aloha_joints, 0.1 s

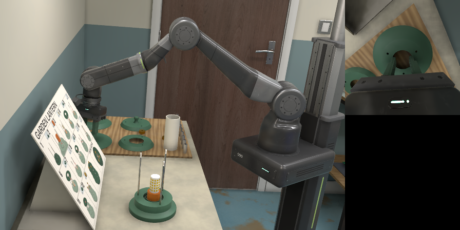R joints 33 68 45 6 65 -67, 621 -423 851, 9 6 -99, 51 -86 -1, 36. Torso joints 483. Base. Camera 1223 917 1478, -56 -76 -34, -82 56 9
[0.584, 1.192, 0.780, 0.107, 1.130, -1.167, 0.33, 0.483, 0.000, 0.000, 0.000]

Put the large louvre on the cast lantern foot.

[0.578, 1.095, 0.864, 0.106, 1.137, -1.155, 0.41, 0.483, 0.000, 0.000, 0.000]
